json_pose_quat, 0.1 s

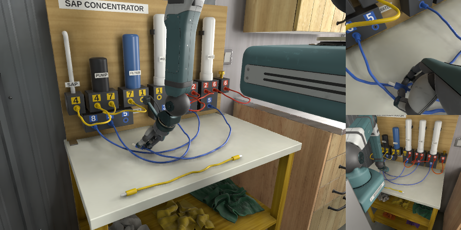R 547 212 33, 21 72 -67, 59 -64 -50, 2, tips 18 35 106, 19 58 108, 6 45 63. Camera -136 478 404, 82 -48 -32, -51 -86 1
{"arm": {"position": [0.547, 0.212, 0.033], "rotation": [0.346, -0.878, -0.249, -0.218], "gripper": 0.002, "thumb": [0.018, 0.035, 0.106], "index": [0.019, 0.058, 0.108], "middle": [0.006, 0.045, 0.063]}}

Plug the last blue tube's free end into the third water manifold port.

{"arm": {"position": [0.576, 0.207, 0.033], "rotation": [0.361, -0.890, -0.172, -0.221], "gripper": 0.000, "thumb": [0.019, 0.046, 0.100], "index": [0.021, 0.047, 0.102]}}
